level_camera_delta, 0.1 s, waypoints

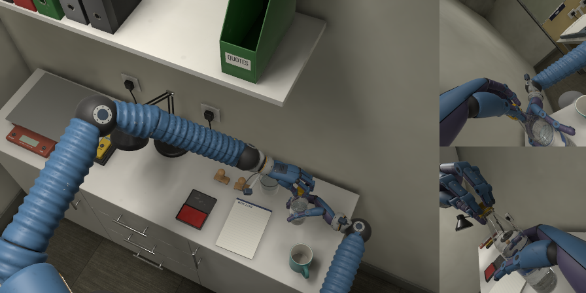R 163 1579 720, -99 11 -8, -8 1 100, 39, tips 16 12 146, 21 67 140, 5 64 141, -10 71 137. L 180 1469 737, 41 91 -9, -89 41 21, 20, tips 18 -31 145, 24 -63 141, 5 -70 143, -11 -62 138. Camera 1741, -5 84 53, 100 5 0

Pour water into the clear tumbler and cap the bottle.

R499500499500499499485t500519500i500485496m500495498r500496499 L500499500500501500486t494471495i497512496m501514495r500500500
